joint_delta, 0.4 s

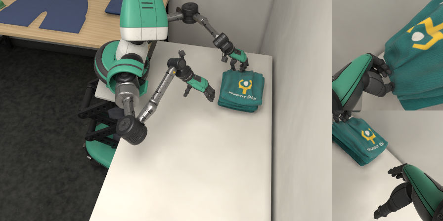R joints 116 83 -64 141 86 -91 57, 419 -233 171, 0 0 -100, 100 0 0, 96, tips 15 -12 123, 21 106 124, 4 106 125, -12 107 122, -28 101 104. L joints 110 30 -84 97 53 -86 63, 633 64 78, 5 13 -99, -100 1 -5, 20, tips 15 -30 124, 21 -64 125, 4 -65 125, -13 -65 121, -28 -67 109. Torso joints 118. Base. Camera 349 -1288 1268, -5 65 -75, 100 7 0

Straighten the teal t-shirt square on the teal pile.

R500499500499500499500500t500500500i500500500m500500500r500500500l499503498 L499501499500499501500491t500495500i499504500m500505500r500505500l500505500 B500500500
